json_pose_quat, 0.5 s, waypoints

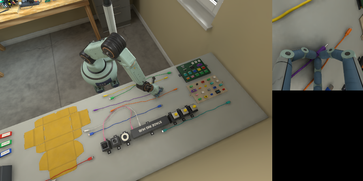R 355 413 7, 5 58 -81, 90 32 29, 8, tips 0 -12 133, 11 7 133, -10 6 133. Base. Camera 742 89 1019, -42 13 -90, 38 92 -4
{"arm": {"position": [0.355, 0.413, 0.007], "rotation": [0.143, -0.516, -0.800, -0.272], "gripper": 0.008, "thumb": [0.000, -0.012, 0.133], "index": [0.011, 0.007, 0.133], "middle": [-0.010, 0.006, 0.133]}, "base": [0.000, 0.000, 0.000]}

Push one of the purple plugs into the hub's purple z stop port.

{"arm": {"position": [0.356, 0.413, 0.004], "rotation": [0.144, -0.515, -0.800, -0.273], "gripper": 0.000, "thumb": [0.000, -0.007, 0.130], "index": [0.006, 0.003, 0.129], "middle": [-0.004, 0.002, 0.130]}}
